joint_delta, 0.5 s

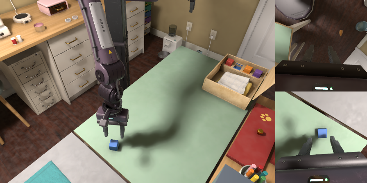R joints 74 128 -134 88 -27 3 -36, -22 -672 84, -1 -18 -98, -100 3 0, 53. L joints 73 74 -91 124 -75 -15 119, 361 279 187, 6 -2 -100, 33 95 0, 41. Torso joints 857. Base. Camera 112 -1083 759, -7 69 -72, 100 9 -1

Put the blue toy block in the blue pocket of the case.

R548469436450524509506497 B500500500
